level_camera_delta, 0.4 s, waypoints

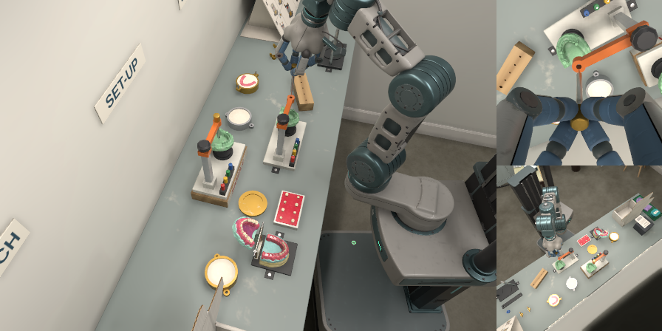R 123 649 786, -15 98 15, -99 -16 0, 12, tips 0 -15 156, 15 0 156, 0 16 157, -15 0 156. Base. Camera 947, 0 82 58, 100 0 0

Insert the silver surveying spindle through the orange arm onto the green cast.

R502510500501501500488t500516491i474500483m500474483r525500484 B500500500
